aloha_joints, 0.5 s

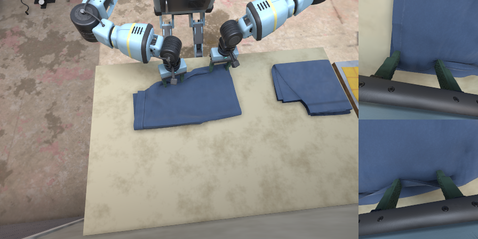R joints 114 29 -93 101 84 -84 59, 494 -98 27, 0 1 -100, 24 -97 -1, 70. L joints 134 32 -118 116 -88 66 -95, 436 127 25, 0 -1 -100, 6 -100 1, 69. Torso joints 365. Base. Camera 950 -113 739, -35 3 -94, 9 100 0
[2.339, 0.551, -2.057, 2.032, -1.540, 1.155, -1.660, 0.63, 1.997, 0.498, -1.628, 1.769, 1.468, -1.475, 1.036, 0.63, 0.365, 0.000, 0.000, 0.000]

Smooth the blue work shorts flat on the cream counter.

[2.344, 0.562, -2.058, 2.082, -1.555, 1.157, -1.619, 0.63, 1.995, 0.521, -1.627, 1.830, 1.462, -1.481, 1.073, 0.63, 0.365, 0.000, 0.000, 0.000]
